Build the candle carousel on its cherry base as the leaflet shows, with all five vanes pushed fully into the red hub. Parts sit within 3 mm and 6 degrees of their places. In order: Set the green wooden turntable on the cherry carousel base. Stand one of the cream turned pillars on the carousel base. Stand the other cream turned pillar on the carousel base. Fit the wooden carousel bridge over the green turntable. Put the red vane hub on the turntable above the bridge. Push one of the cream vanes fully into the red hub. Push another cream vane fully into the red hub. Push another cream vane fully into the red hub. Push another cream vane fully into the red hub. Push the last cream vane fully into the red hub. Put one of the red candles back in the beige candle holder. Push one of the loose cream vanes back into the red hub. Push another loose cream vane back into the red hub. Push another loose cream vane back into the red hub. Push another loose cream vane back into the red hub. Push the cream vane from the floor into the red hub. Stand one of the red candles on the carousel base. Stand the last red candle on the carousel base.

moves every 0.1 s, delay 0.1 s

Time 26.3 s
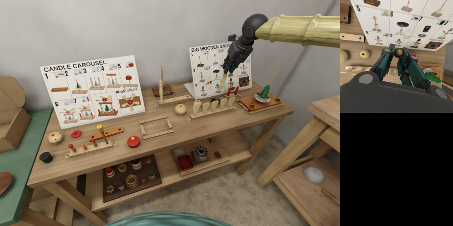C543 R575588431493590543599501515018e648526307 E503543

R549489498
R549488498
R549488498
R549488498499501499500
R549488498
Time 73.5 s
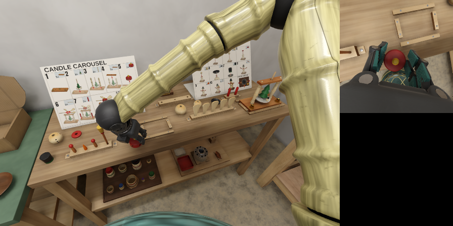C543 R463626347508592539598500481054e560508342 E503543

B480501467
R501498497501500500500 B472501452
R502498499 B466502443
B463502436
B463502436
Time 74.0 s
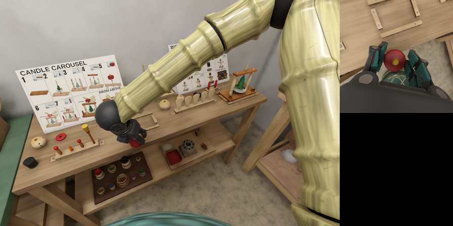C543 R464626347508592539598500481054e560508342 E503543

B465502442
B471501452
B479501466
R499501501 B489500483
R499501501
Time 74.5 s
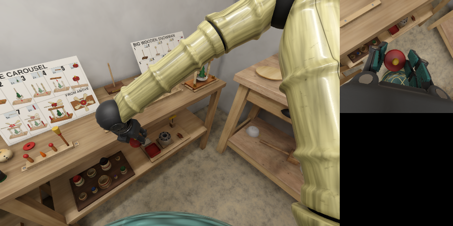C543 R464626348508591540598500481054e560508343 E503543

R498501501
hold
hold
hold
hold
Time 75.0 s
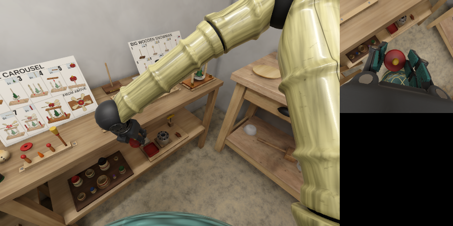C543 R463626348508592539598500481054e559508342 E503543

R504498506500499500500
R509495513500498500500
R516491525500497500500
R522487535500495500500
R525485540500494500500
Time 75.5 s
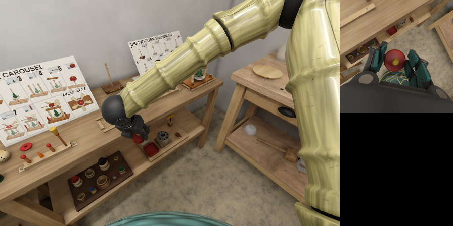C543 R467624354507592540599500484054e566508342 E503543

R527485541500494500500
R527485542500494500500
R526485542501494500500
R527484543501494500500
R527485542501494500500e534510494
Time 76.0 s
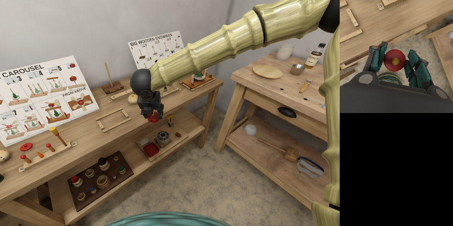C543 R481616377502592540600500495054e588510338 E503543

R527485542500494500500
R527485543500494500500
R527484542501493500500
R527485542501493500500
R526485542501494500500
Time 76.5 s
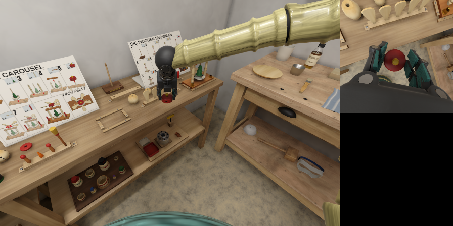C543 R496607401497592540600500508054e604515335 E503543

R526485543500494500500
R526485542500494500500
R527485542501494500500
R527485542501494500500
R527485542501494500500
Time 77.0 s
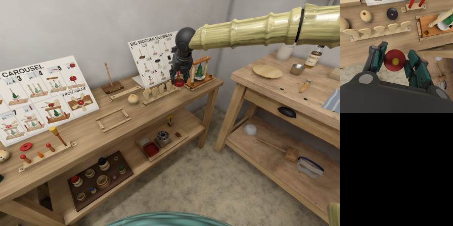C543 R511599425491592539598501520054e613521334 E503543

R527484542501494500500
R527484542501494500500e502515507
R526485542501494499500e499515508
R526486542501494499500
R526485542500494500500
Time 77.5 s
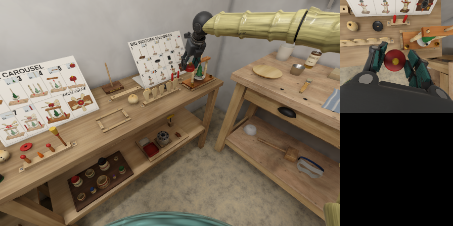C543 R526590448487592538595501532054e614528337 E503543

R526484542501494500500
R527485542501494500500
R526485542501494500500
R526485543501495499500
R525486541501495499500
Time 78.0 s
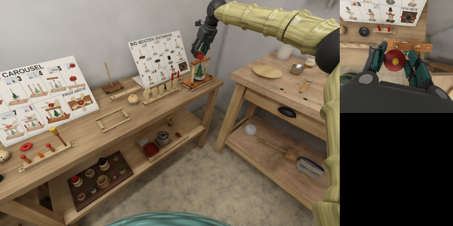C543 R541582472481592535590502544054e606536344 E503543

R520491535501495499500
R516498527501496499500
R508505515
R501509504
R499506500
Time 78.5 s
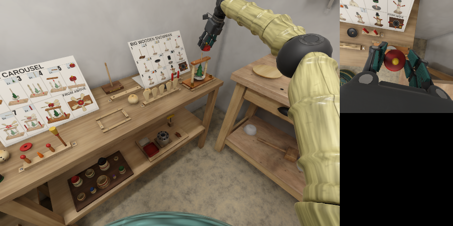C543 R551580489479592534586501551054e590543352 E503543

hold
R499500499
R499500499
hold
hold
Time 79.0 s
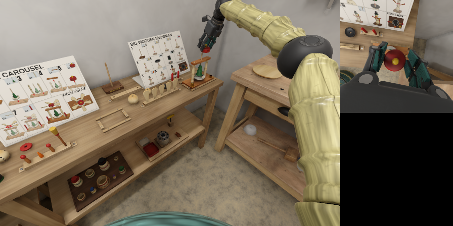C543 R551581489479592534586500551054e591544353 E503543

hold
R499499499
R499499499
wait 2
R499501500
R499503499
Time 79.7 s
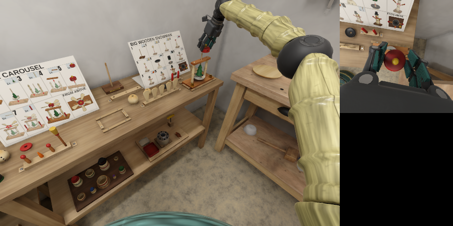C543 R551581489479592534586500551054e591544352 E503543

R499505499
R499505500
R499505500
R499505499
R500499500
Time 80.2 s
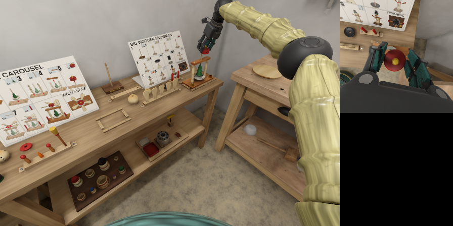C543 R550584489479592534586500551054e592545353 E503543

hold
R499500500
hold
hold
hold
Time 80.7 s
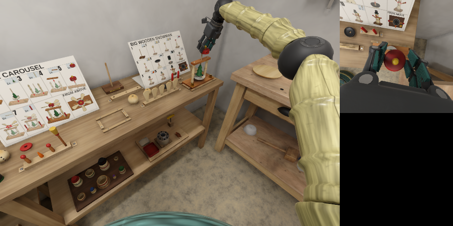C543 R550583489479592534586500551054e592545353 E503543

R499498500
R499496499
R499495499
R500495500
R500497500
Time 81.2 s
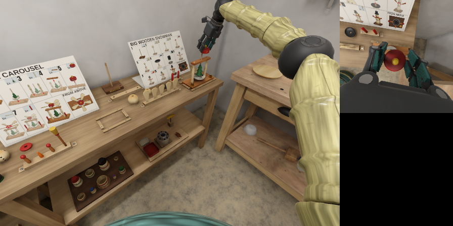C543 R550582488479592534586500551054e592544352 E503543

hold
hold
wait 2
R499501500
R500502500
R500504500499500500500
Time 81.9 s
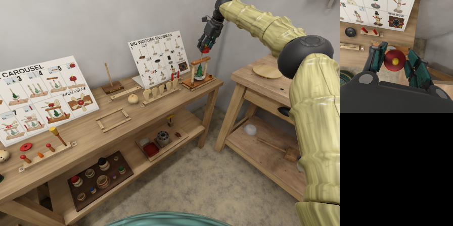C543 R550582488479592534586500551054e592544352 E503543

R500505500
R499505500
R499505499
R500499500
hold
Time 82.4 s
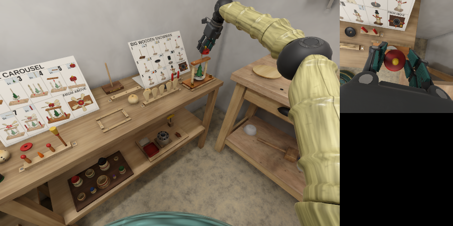C543 R550584489479592534586501551054e592545353 E503543

hold
hold
hold
hold
R500498499
R499496499
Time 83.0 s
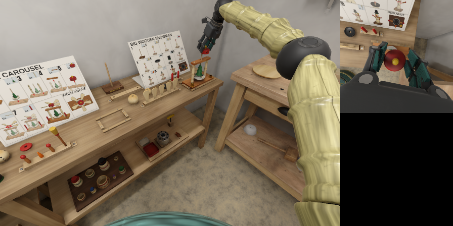C543 R550584489479592534586501551054e591545353 E503543

R499495499
R499496500
R500497500
hold
hold
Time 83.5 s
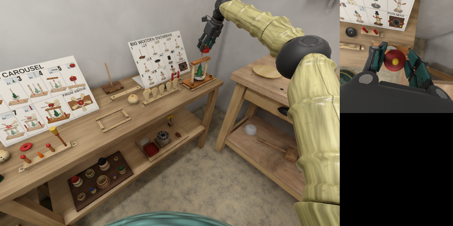C543 R550582489479592534586501551054e591544353 E503543

hold
R500501500
R500503500499500499500
R499505500499500498500
R499505500
R500504499
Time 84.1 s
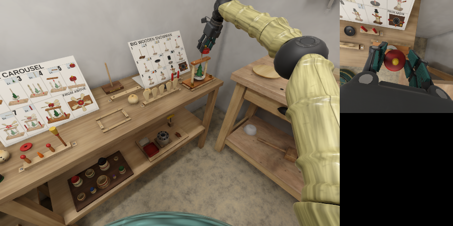C543 R550584489481593533586500551054e590545353 E503543

R500505499
R500500500
hold
hold
hold
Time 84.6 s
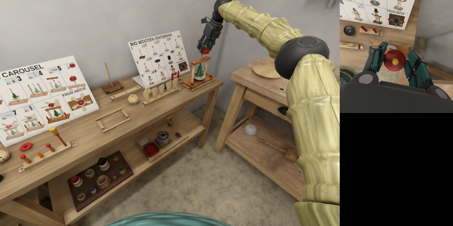C543 R550584488481592533586500551054e590545353 E503543

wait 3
R499498500
R499496500
R500495500
R500495500
hold
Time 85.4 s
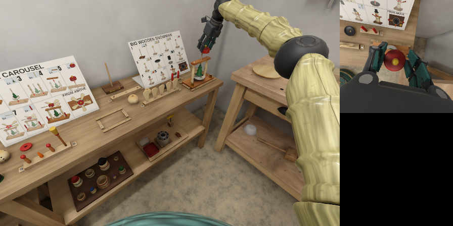C543 R550582489481593533586500551054e590544353 E503543

hold
hold
R498500500
R496500500
R495501501
R494501501
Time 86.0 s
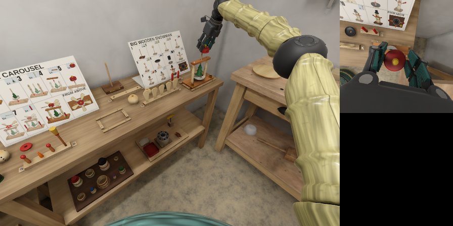C543 R549582489481593533586500551054e589544353 E503543

R494501501
R494501501
R495501501499500500500
R497502501
R499504500
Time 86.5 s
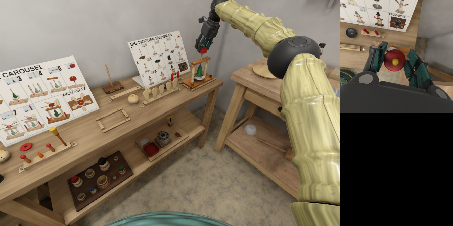C543 R547583490481593532586500551054e586545354 E503543

R499505499
R500505499
R500505500
R500505500
R500505500
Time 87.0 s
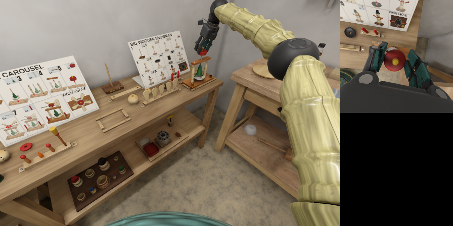C543 R547586490481593532586500551054e586546355 E503543

R500505500
R499505500
R499505499
R500503499
R500499500
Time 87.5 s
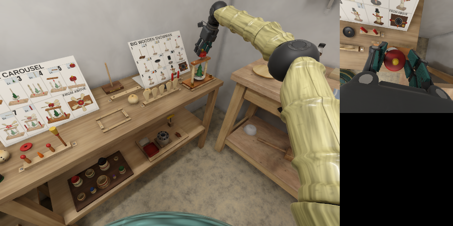C543 R547589489481593532586500551054e587547355 E503543

hold
hold
hold
hold
hold
R500500500500500500520
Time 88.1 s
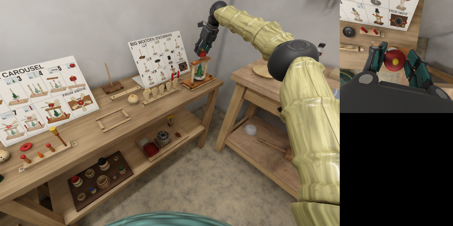C543 R547589490481593532586500551054e587547355 E503543

hold
hold
hold
R500499499
R500495498
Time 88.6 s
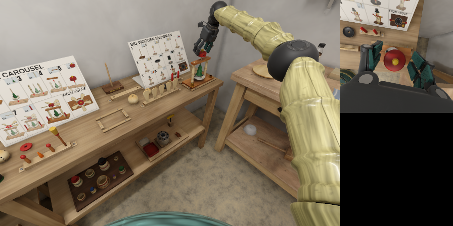C543 R547589490481593532586500551075e587548355 E503543

R501489498
R501479497500499500500
R501472495500498500460
R501469493500494498460
R502470492500489497460
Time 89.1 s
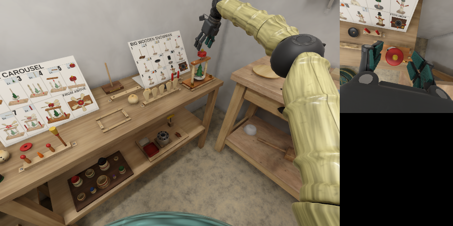C543 R547579488480593531585500553065e587544354 E503543

R500475492499485496472
R497480491499483495500
R492490491499483495500
R489500490499483496500
R487511490498483496500
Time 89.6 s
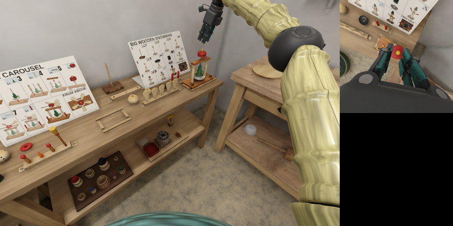C543 R546569483479595525565494576026e583539353 E503543

R485518490499483495500
R482520490499483495500
R482519489499482496500
R482519489499482496500
R483520489499483496500
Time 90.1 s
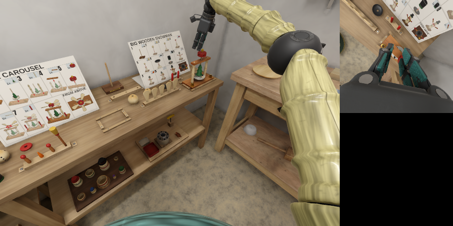C543 R537578477481597516536491593026e584542354 E503543

R482520489499483496500
R482520489499483496500
R483520490499483496500
R483520490499483495500
R483519489499483495500
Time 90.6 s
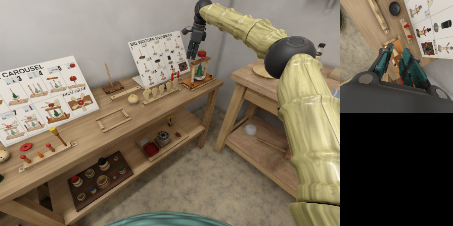C543 R528590471485598510503491600026e584545355 E503543

R482519489498482496500
R483520489498483496500
R483521490499483496500
R483520490499483496500
R483519489499483495500
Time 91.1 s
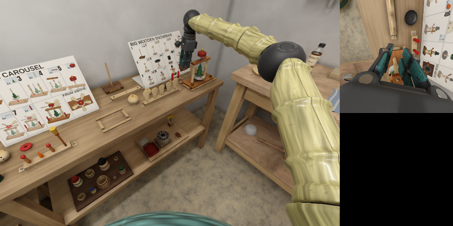C543 R518601465491600503469494595026e580549356 E503543

R483519490499483495500
R484518491499484496500
R486515492499486497500
R489512493500489497500
R492508495500493498500
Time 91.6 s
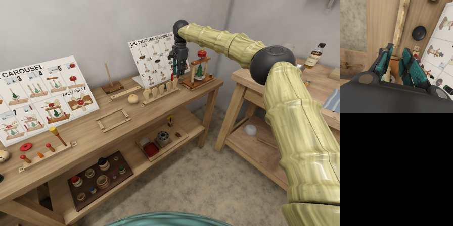C543 R510611460498600500442499582026e576552358 E503543

R495505497500496499500
R498502499500498500500
R500500499
hold
hold
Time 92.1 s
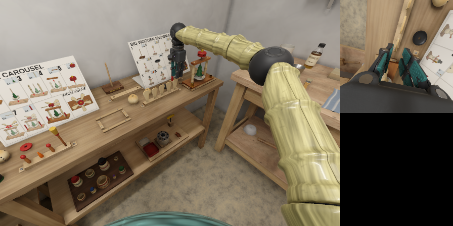C543 R508613459499600500438499578026e576553358 E503543

R499505500
R499512501
R499517501500499500500
R499518500
R500514499
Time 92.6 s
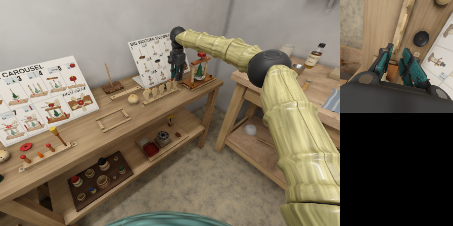C543 R508618460499600500437499578026e576555359 E503543

R500509500
R500504500
hold
hold
R500500500500500500474
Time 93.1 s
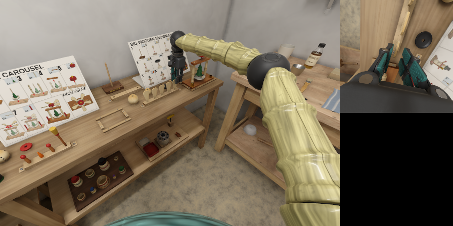C543 R508622459499600500437499578026e576558359 E503543

hold
hold
hold
R499498500
R499495500
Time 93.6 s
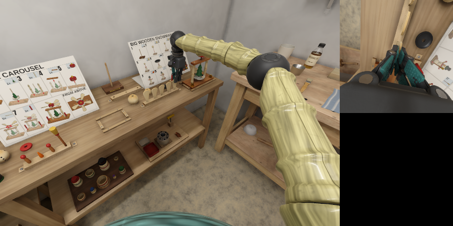C543 R508622459499600500437500578003e576558359 E503543

R499491500
R499485500
R500480500
R500483500
R500489500
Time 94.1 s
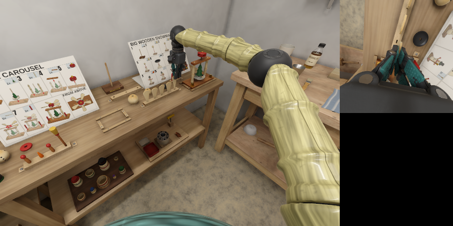C543 R508615459499600501437499578003e576555359 E503543

hold
hold
R500499499
hold
hold
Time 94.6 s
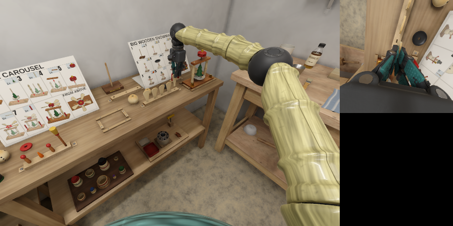C543 R508613459499600500437499578003e575554358 E503543

hold
R500500500
hold
R500500500
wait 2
R500498500502501499500
R501496501504503498500
R502492501508506497500
R503490501512507495500
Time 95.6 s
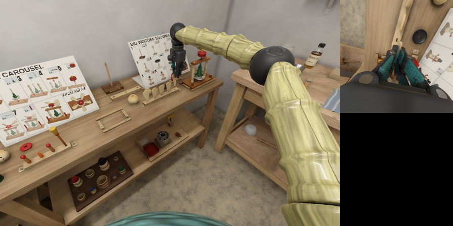C543 R508613460501600503439498579003e576552358 E503543

R503488501514508494500
R503487501515509494500
R503488501515509494500
R503488501514509494500
R504487501514509494500
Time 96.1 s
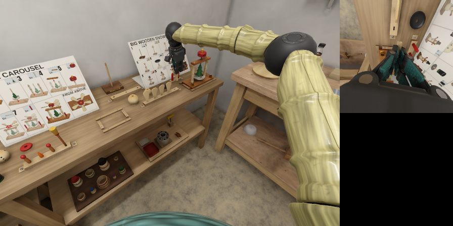C543 R510607461514595528451482585003e582542354 E503543

R503487501515509494500
R503487501515509494500
R504488501515509494500
R504488501514509494500
R503487501514509493500
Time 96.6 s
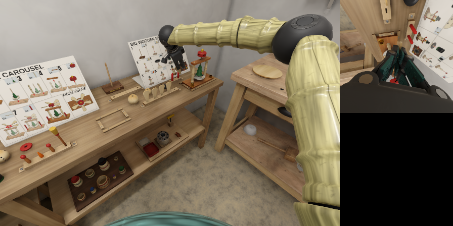C543 R513600461530582549463463585003e581531351 E503543

R502487500515509493500
R503487501515509494500
R504488501515509494500
R504489501514510494500
R504489501514510493500
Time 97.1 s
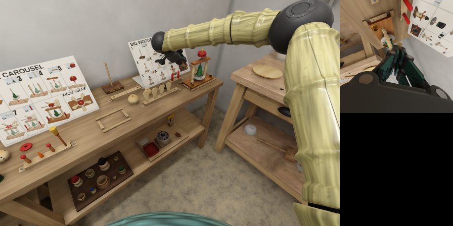C543 R515594462548561563472443577003e574524349 E503543

R504490501515509493500
R506492501515509493500
R508494502515509494500
R509496503515509494500
R510498504514509494500
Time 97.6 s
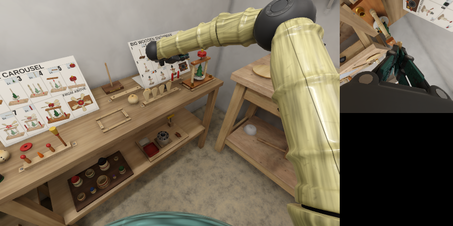C543 R518589463566536566477426563003e564523350 E503543

R511499504514509493500
R511499504514509494500
R511499505510506496500
R511501506505503498500
R508501504
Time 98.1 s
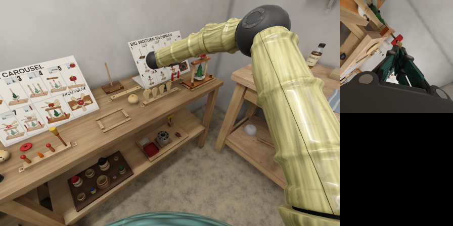C543 R525588466578513561477415547003e556528352 E503543

hold
hold
hold
hold
R502501501
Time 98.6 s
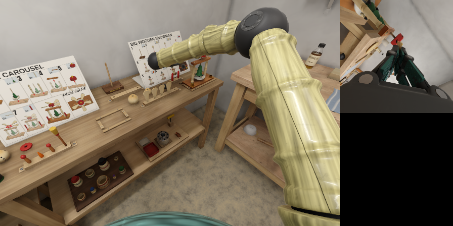C543 R526588467579512560477414546003e556529353 E503543

R503501502500501499500
R504502503
R504502503
R504501503
R504500503
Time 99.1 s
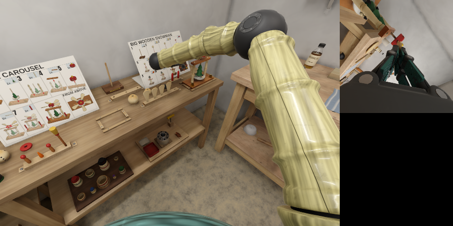C543 R528589468580511560477414546003e556530353 E503543

R504501503
R505501503
R505501503
R504500503
R504500503
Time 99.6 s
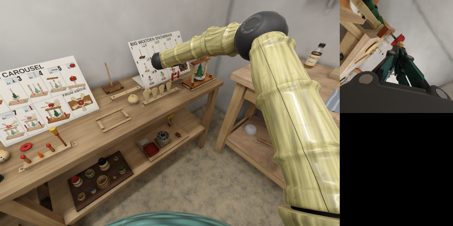C543 R531590470580511560477414546003e557531354 E503543

R504500503
R504500503
hold
R499500499
R497500498
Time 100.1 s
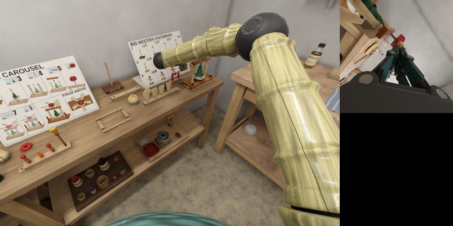C543 R533590472580511560477414546003e558532354 E503543

hold
hold
hold
R500499499500500500520
hold
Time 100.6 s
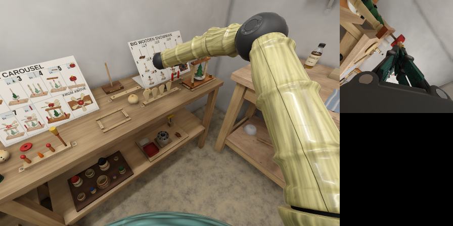C543 R532590471579511560477414546003e557532354 E503543

hold
R500500500
R498500499
R492499495
R486498490500499500500
